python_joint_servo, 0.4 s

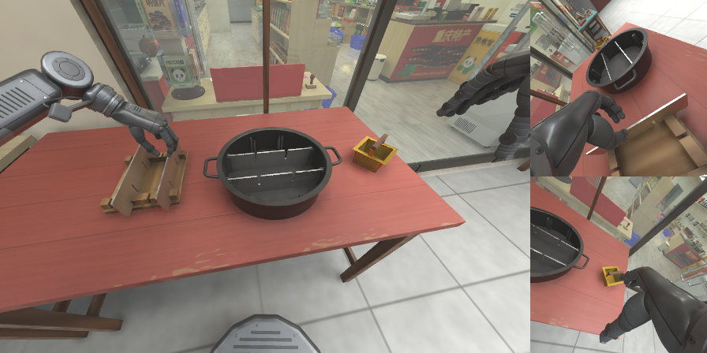R joints 138 72 -82 114 -87 98 -138, 431 -328 281, 0 0 -100, 100 0 0, 96, tips 15 -12 123, 21 106 124, 4 106 125, -13 107 122, -28 104 102. L joints 111 54 -91 73 125 -80 -61, 567 295 115, 0 0 -100, -19 98 0, 18, tips 15 -30 124, 23 -63 125, 7 -63 125, -10 -40 66, -22 -40 59. Torso joints 160. Base. Camera 179 1 437, 68 1 -74, 1 -100 0
right.servo_j([2.411, 1.256, -1.423, 1.986, -1.513, 1.704, -2.408])
right.gripper.move(0.096)
right.move_thumb(0.015, -0.012, 0.123)
right.move_index(0.021, 0.106, 0.124)
right.move_middle(0.004, 0.106, 0.125)
right.move_ring(-0.013, 0.107, 0.122)
right.move_little(-0.028, 0.104, 0.102)
left.servo_j([1.944, 0.945, -1.584, 1.266, 2.190, -1.401, -1.062])
left.gripper.move(0.018)
left.move_thumb(0.015, -0.030, 0.124)
left.move_index(0.023, -0.063, 0.125)
left.move_middle(0.007, -0.063, 0.125)
left.move_ring(-0.010, -0.040, 0.066)
left.move_little(-0.022, -0.040, 0.059)
torso.move(0.160)
base.move(0.000, 0.000, 0.000)

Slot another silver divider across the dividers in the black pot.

left.servo_j([1.867, 0.960, -1.580, 1.293, 2.170, -1.338, -1.093])
left.gripper.move(0.011)
left.move_thumb(0.015, -0.034, 0.124)
left.move_index(0.023, -0.059, 0.125)
left.move_middle(0.007, -0.058, 0.125)
left.move_little(-0.021, -0.040, 0.059)
